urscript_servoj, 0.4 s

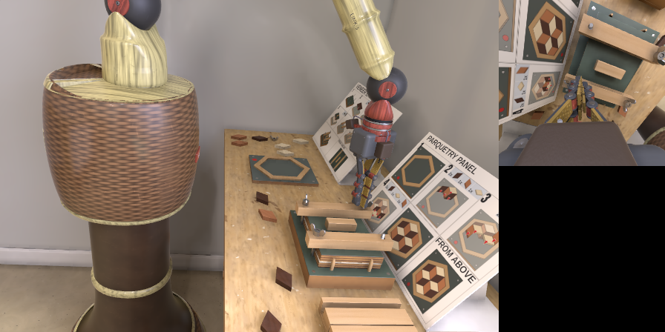R joints 15 30 44 72 0 33 48, 624 -161 127, 1 -1 -100, -89 -46 -1, 0. Torso joints 395. Base. Camera 326 -933 556, 3 90 -43, 99 2 10
servoj([0.2626, 0.5155, 0.7609, 1.2647, -0.0048, 0.5788, 0.8383])
rq_move(255)
set_torso([0.395])
set_base([0.000, 0.000, 0.0000])

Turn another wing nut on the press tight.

servoj([0.1912, 0.5441, 0.7432, 1.2378, -0.0093, 0.6013, 0.9120])
